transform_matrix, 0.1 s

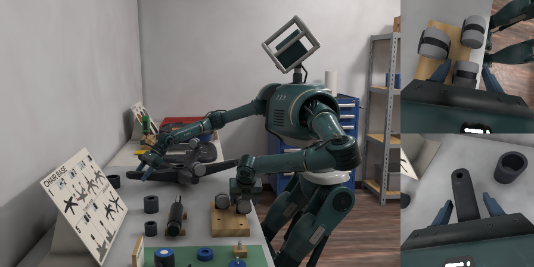R 707 -158 809, 62 30 -72, 44 -90 1, 70. L 324 238 808, -8 -56 -82, -99 15 -1, 71. Base. Camera 647 1493 1326, -13 -97 -20, -99 14 -3
right matrix: 0.646 0.441 0.623 0.707 0.323 -0.898 0.301 -0.158 0.692 0.007 -0.722 0.809; gripper: 0.070
left matrix: -0.126 -0.989 -0.079 0.324 -0.813 0.149 -0.563 0.238 0.569 -0.007 -0.822 0.808; gripper: 0.071
base: 0.000 0.000 0.000

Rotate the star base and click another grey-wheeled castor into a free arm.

right matrix: 0.645 0.440 0.624 0.708 0.322 -0.898 0.300 -0.158 0.692 0.008 -0.721 0.808
left matrix: -0.126 -0.989 -0.078 0.324 -0.814 0.148 -0.562 0.238 0.568 -0.007 -0.823 0.793
